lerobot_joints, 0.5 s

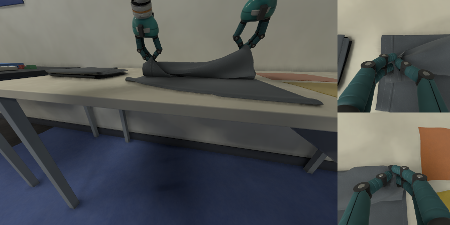R joints 104 67 -50 90 -123 92 -38, 693 -300 924, 53 -22 -82, -22 -97 11, 0, tips 0 -11 145, 12 4 148, -12 4 146. L joints 113 47 -64 83 -122 81 -43, 710 77 882, 58 -2 -82, -22 -97 -13, 0, tips 0 10 144, 12 -2 147, -12 -4 146. Torso joints 328. Base. Head 0 26. Camera 180 0 880, 90 0 -44, 0 -100 0
{"right_j1.pos": 103.6, "right_j2.pos": 67.4, "right_j3.pos": -49.9, "right_j4.pos": 90.3, "right_j5.pos": -122.5, "right_j6.pos": 91.9, "right_j7.pos": -38.0, "right_grip.pos": 0, "right_thumb_x.pos": 0.0, "right_thumb_y.pos": -10.9, "right_thumb_z.pos": 145.4, "right_index_x.pos": 11.5, "right_index_y.pos": 3.7, "right_index_z.pos": 148.2, "right_middle_x.pos": -11.5, "right_middle_y.pos": 4.3, "right_middle_z.pos": 146.5, "left_j1.pos": 113.0, "left_j2.pos": 46.5, "left_j3.pos": -63.7, "left_j4.pos": 83.3, "left_j5.pos": -121.9, "left_j6.pos": 80.7, "left_j7.pos": -43.4, "left_grip.pos": 0, "left_thumb_x.pos": 0.0, "left_thumb_y.pos": 9.9, "left_thumb_z.pos": 144.5, "left_index_x.pos": 11.5, "left_index_y.pos": -1.7, "left_index_z.pos": 147.2, "left_middle_x.pos": -11.5, "left_middle_y.pos": -3.5, "left_middle_z.pos": 146.3, "t1.pos": 328.3, "forward.pos": 0.0, "left.pos": 0.0, "turn_left.pos": 0.0, "pan.pos": 0.0, "tilt.pos": 25.8}

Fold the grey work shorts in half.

{"right_j1.pos": 103.6, "right_j2.pos": 67.3, "right_j3.pos": -49.9, "right_j4.pos": 90.4, "right_j5.pos": -122.6, "right_j6.pos": 92.0, "right_j7.pos": -37.9, "right_grip.pos": 0, "right_thumb_x.pos": 0.0, "right_thumb_y.pos": 2.6, "right_thumb_z.pos": 139.3, "right_index_x.pos": 11.5, "right_index_y.pos": -10.5, "right_index_z.pos": 141.1, "right_middle_x.pos": -11.5, "right_middle_y.pos": -5.8, "right_middle_z.pos": 141.4, "left_j1.pos": 112.9, "left_j2.pos": 46.7, "left_j3.pos": -63.7, "left_j4.pos": 83.4, "left_j5.pos": -121.9, "left_j6.pos": 80.7, "left_j7.pos": -43.4, "left_grip.pos": 0, "left_thumb_x.pos": 0.0, "left_thumb_y.pos": -1.4, "left_thumb_z.pos": 140.1, "left_index_x.pos": 11.5, "left_index_y.pos": 9.9, "left_index_z.pos": 141.8, "left_middle_x.pos": -11.5, "left_middle_y.pos": 4.9, "left_middle_z.pos": 142.0, "t1.pos": 328.3, "forward.pos": -33.0, "left.pos": 42.9, "turn_left.pos": -2.9, "pan.pos": 0.0, "tilt.pos": 25.8}
